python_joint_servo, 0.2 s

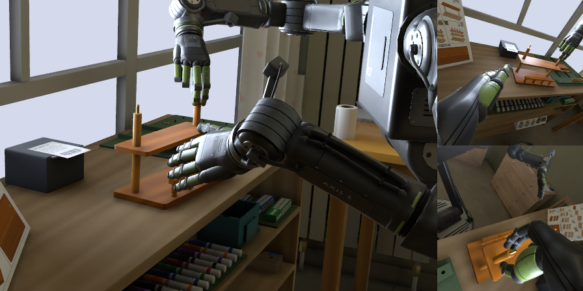R joints 81 65 -78 93 125 -83 -75, 420 -270 170, -2 6 -100, -20 98 6, 25, tips 15 27 124, 24 67 125, 6 67 126, -10 40 66, -21 40 59. L joints -5 51 11 122 103 -72 21, 335 200 159, -34 -75 -57, -93 37 7, 28, tips 56 -104 74, 26 -141 100, 4 -153 102, -18 -145 97, -40 -123 85. Torso joints 384. Base. Camera 372 1247 469, 0 -97 -26, -100 -1 6
right.servo_j([1.409, 1.132, -1.363, 1.626, 2.184, -1.445, -1.307])
right.gripper.move(0.025)
right.move_thumb(0.015, 0.027, 0.124)
right.move_index(0.024, 0.067, 0.125)
right.move_middle(0.006, 0.067, 0.126)
right.move_ring(-0.010, 0.040, 0.066)
right.move_little(-0.021, 0.040, 0.059)
left.servo_j([-0.094, 0.892, 0.193, 2.124, 1.794, -1.252, 0.362])
left.gripper.move(0.028)
left.move_thumb(0.056, -0.104, 0.074)
left.move_index(0.026, -0.141, 0.100)
left.move_middle(0.004, -0.153, 0.102)
left.move_ring(-0.018, -0.145, 0.097)
left.move_little(-0.040, -0.123, 0.085)
torso.move(0.384)
base.move(0.000, 0.000, 0.000)

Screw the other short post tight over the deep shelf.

right.servo_j([1.444, 0.946, -1.387, 1.440, 2.185, -1.775, -1.692])
right.gripper.move(0.021)
right.move_thumb(0.015, 0.030, 0.124)
right.move_index(0.024, 0.063, 0.125)
right.move_middle(0.006, 0.063, 0.126)
right.move_little(-0.021, 0.040, 0.058)
left.servo_j([-0.095, 0.892, 0.193, 2.124, 1.795, -1.252, 0.361])
left.move_thumb(0.056, -0.104, 0.075)
left.move_index(0.027, -0.144, 0.096)
left.move_middle(0.004, -0.152, 0.103)
left.move_little(-0.040, -0.124, 0.084)
